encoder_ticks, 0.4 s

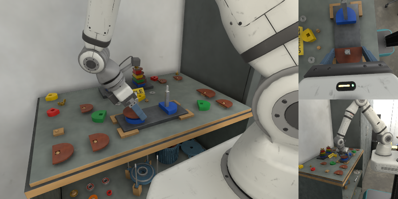R joints -26 33 122 -36 47 -31, 449 85 61, -2 -50 -87, -100 4 1, 85. Torso joints 507. Base. Camera -33 296 372, 78 -42 -46, -48 -88 -1
1747,2419,3436,1633,2586,1692,85,507,0,0,2048

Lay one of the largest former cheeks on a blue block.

1748,2438,3434,1623,2572,1706,75,507,0,0,2048
